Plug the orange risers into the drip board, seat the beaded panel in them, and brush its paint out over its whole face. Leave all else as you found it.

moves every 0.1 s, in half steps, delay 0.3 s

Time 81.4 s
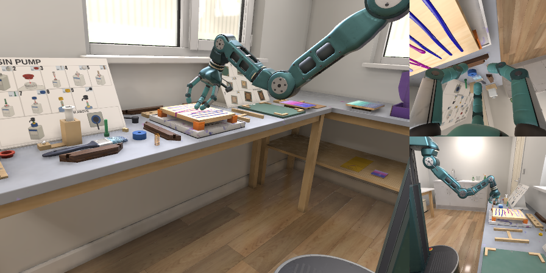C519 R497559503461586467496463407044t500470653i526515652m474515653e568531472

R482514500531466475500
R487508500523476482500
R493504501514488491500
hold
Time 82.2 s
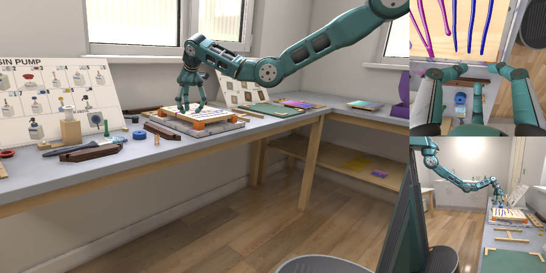C519 R491564505501600500532499405044t500470653i526515652m474515653e555523464

B517500521
R496502498 B530501537
B542502552
R491506499499498497500 B551503562
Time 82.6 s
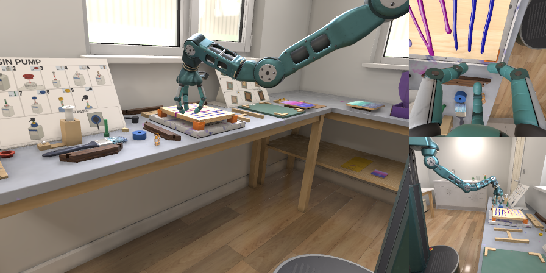C519 R489563504500600500532500405044t500470653i526515652m474515653e555523464

B557504570
R497500498 B561504574
B562504575
B561504573
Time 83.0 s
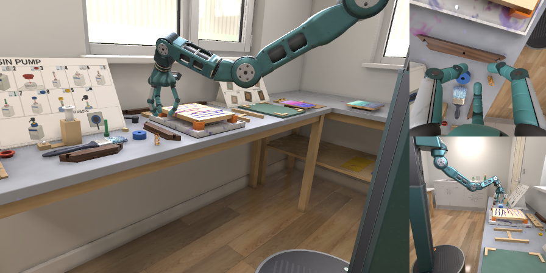C519 R463564488501600499547499412044t500470653i526515652m474515653e536523459

B556504568
B548503559
B539502547
R506496501 B528501533
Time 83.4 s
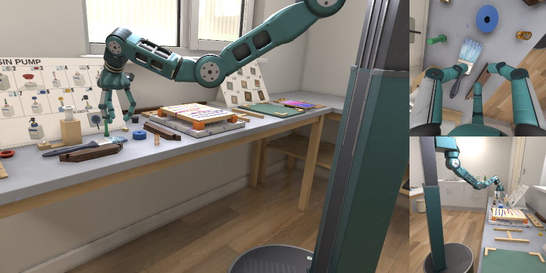C519 R430564459501600499565499424044t500470653i526515652m474515653e508523447

R507496503 B515501518
hold
R506496506
hold
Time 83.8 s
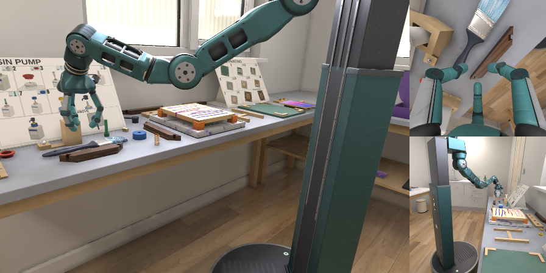C519 R414564439501600500574499433044t500470653i526515652m474515653e491522436

hold
hold
Rt500488500i491495500m509495500
Rt500479500i492495502m508495502
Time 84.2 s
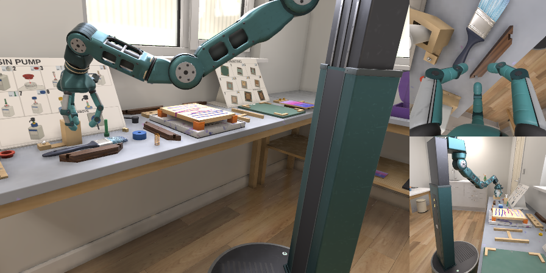C519 R415564440501600499574499433044t500470653i526515652m474515653e491523435

Rt500481500i492495502m509495501
Ri490494500m511494499
Ri491495498
hold
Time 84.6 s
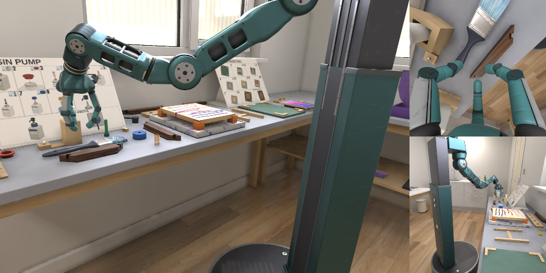C519 R415564439501600500574499433044t500455653i520512654m480512654e491523435

hold
hold
R501500502
hold
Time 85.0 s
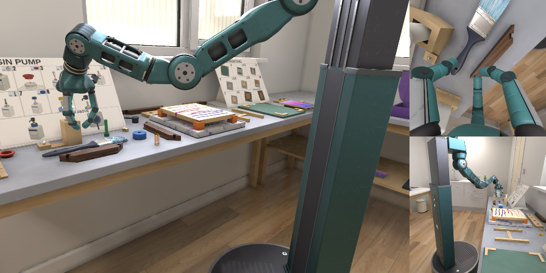C519 R415564439501600500574499433034t500449653i511506652m489506653e491523435

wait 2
R499520503500502500500
R500540507
R501558509501504502500
R499562510
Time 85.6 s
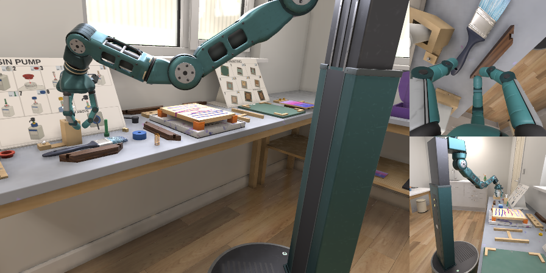C519 R415564440501600499574499433034t500449653i511506652m490506652e491523435

R498562508
R497554509
R497546507
R498538504
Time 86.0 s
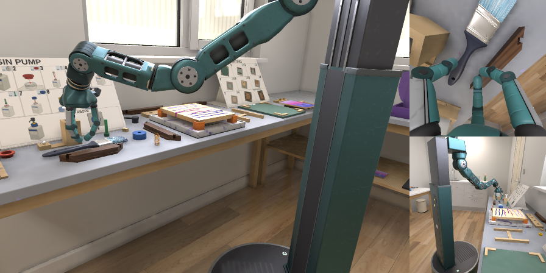C519 R415576441500600500573500432034t500449653i511506652m490506652e492525436

R498522501
hold
Ri500500501m499501501
Rm498501501
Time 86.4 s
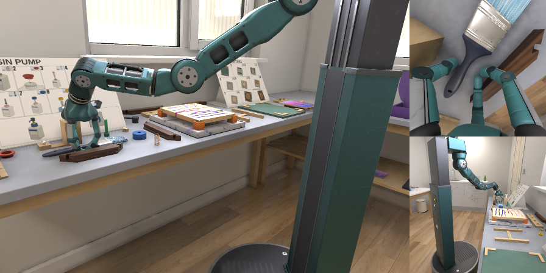C519 R414585442500600500573500432033t500449653i510506652m490506652e492525437

Rt500511500i501500502
Rt500522500
Rt500521500m499501501
Rt500518499i502501502
Rt500519497i503502501m501499499
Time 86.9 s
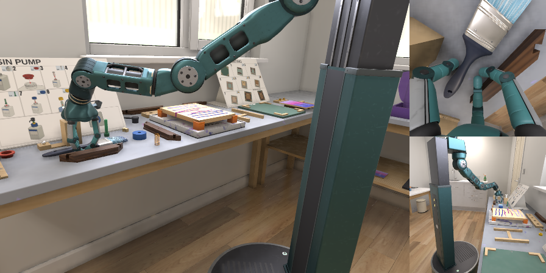C519 R414585442500600500573500431030t500454653i510506652m490506652e492525437

Rt500518496i504502501m502499499
Rt500515496m503498498
Rt500510495i504503500m505497497
R502506499t500506495m507496496
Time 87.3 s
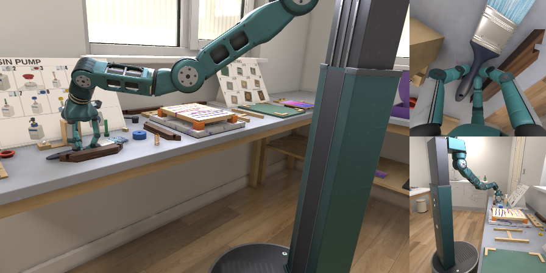C519 R414585442500600500573500431016t500476653i510506653m489507653e492525437

hold
hold
Rt500494501i497498501m502499500
Rt500491503i494497501m503499501
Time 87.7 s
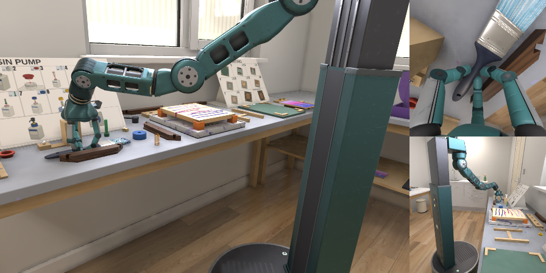C519 R414585442500600500573500431017t500476652i512507652m489506652e492525437

Rt500503500i495497498m505497498
Rt500519493i482490487m518490487
Rt500532485i472484474m528484474
Rt500532482i470483471m532481469
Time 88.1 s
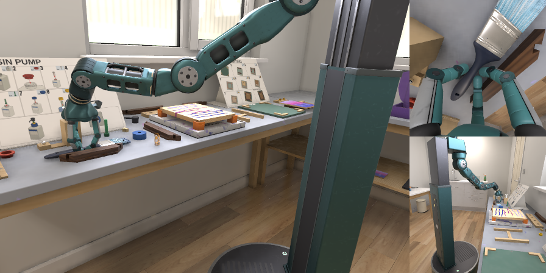C519 R414585442500600500573500431017t500470653i509505652m491505652e492525437

R502504496t500531483i472484473m531482472
Ri472484474
R501506497
R502506499
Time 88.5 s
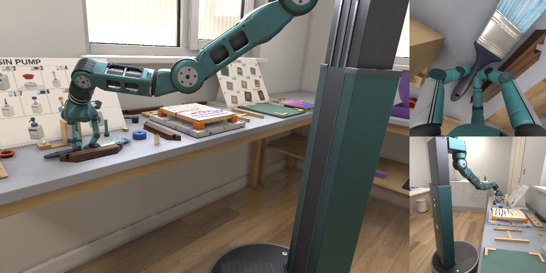C519 R414585443499600500573501431008t500476651i505503648m494503649e492525437

hold
hold
R502488499
R502468499
R500442500
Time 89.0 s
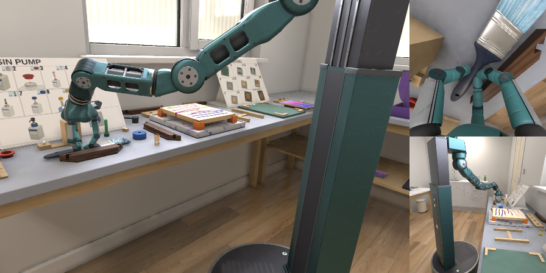C519 R414585442499600500573501431008t500476651i505503648m494503649e492525437

R502428503500502500500t500528485i475485477m529483474
R508420512499506503500t500529484i474485476
R516418525500514507500t500530483i473484474m531482471
R536430548500528514500
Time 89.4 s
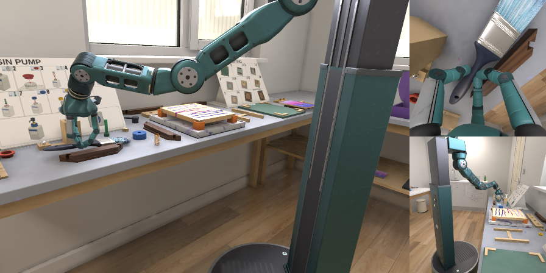C519 R414579442500600500573500431008t500476651i505503648m494503650e492526437

R556446568498542523500
R571458583497548528500
R577460588498550530500
R581464591498550530500
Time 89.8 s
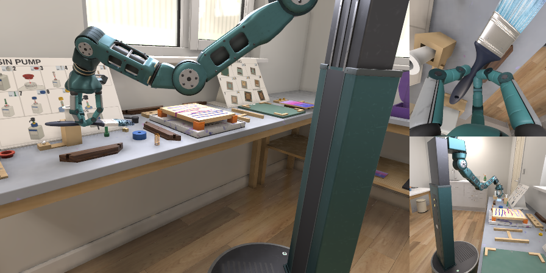C519 R417563447494600500565504424008t500476651i505503648m494503650e494528439

R581468591500548529500
R581472591501550528500
R580474589500550526500
R580472589499550524500
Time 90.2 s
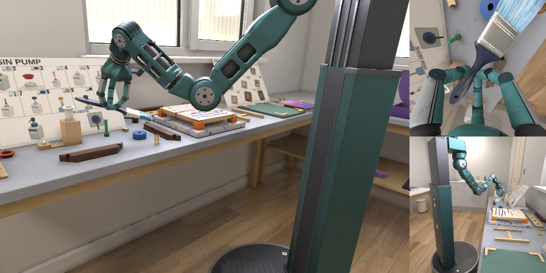C519 R432554465473596504533513407008t500476651i505503648m494503650e507540445

R581468588501550523500
R582466585501548523500
R582466582501546523500
R584468581501548523500
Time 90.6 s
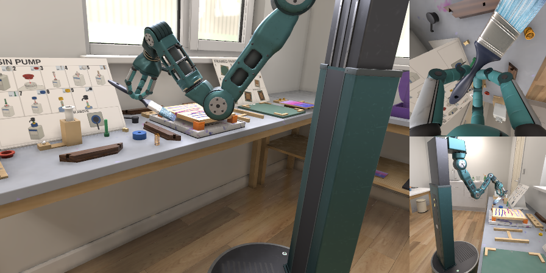C519 R448548484458589516497516401008t500476651i505503648m494503650e517547450

R587474582501548523500
R586486580504548524500
R580496575504546524500
R564502558505536518500
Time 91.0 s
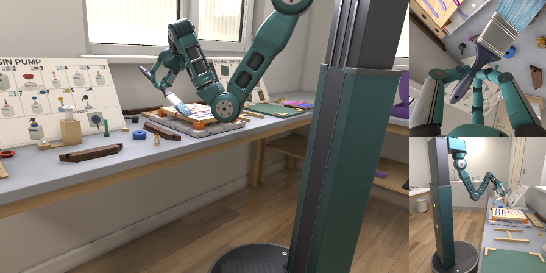C519 R465541501450581531461512408008t500476651i505503648m494503650e524549455

R548504540503526512500
R525502520502514506500
hold
R500500500
